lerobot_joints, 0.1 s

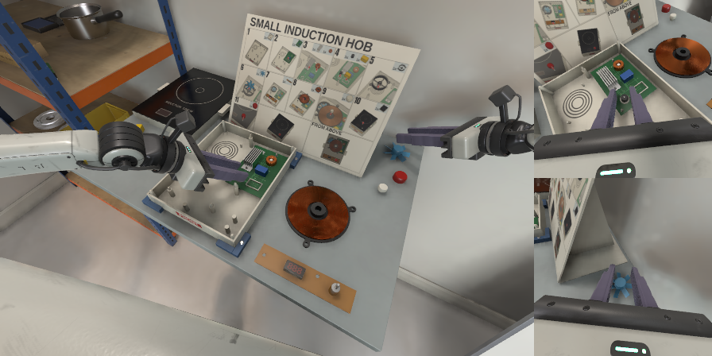R joints 58 44 -58 69 -81 43 -42, 689 -214 68, 56 58 -59, 72 -70 -1, 34. L joints 62 72 -85 122 -120 31 15, 481 182 42, 52 -50 -69, -70 -72 0, 28. Torso joints 349. Base. Head 15 52. Camera 143 19 490, 59 16 -79, 26 -97 0
{"right_j1.pos": 57.7, "right_j2.pos": 43.8, "right_j3.pos": -58.4, "right_j4.pos": 68.7, "right_j5.pos": -81.1, "right_j6.pos": 43.1, "right_j7.pos": -41.7, "right_grip.pos": 27, "left_j1.pos": 62.1, "left_j2.pos": 71.6, "left_j3.pos": -85.4, "left_j4.pos": 121.6, "left_j5.pos": -120.2, "left_j6.pos": 30.7, "left_j7.pos": 15.0, "left_grip.pos": 22, "t1.pos": 348.6, "forward.pos": 0.0, "left.pos": 0.0, "turn_left.pos": 0.0, "pan.pos": 14.9, "tilt.pos": 52.2}

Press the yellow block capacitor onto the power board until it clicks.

{"right_j1.pos": 57.6, "right_j2.pos": 43.7, "right_j3.pos": -58.4, "right_j4.pos": 68.6, "right_j5.pos": -81.1, "right_j6.pos": 43.0, "right_j7.pos": -41.9, "right_grip.pos": 27, "left_j1.pos": 66.5, "left_j2.pos": 75.1, "left_j3.pos": -85.9, "left_j4.pos": 123.1, "left_j5.pos": -117.1, "left_j6.pos": 32.5, "left_j7.pos": 16.1, "left_grip.pos": 22, "t1.pos": 349.9, "forward.pos": 0.0, "left.pos": 0.0, "turn_left.pos": 0.0, "pan.pos": 15.1, "tilt.pos": 52.1}
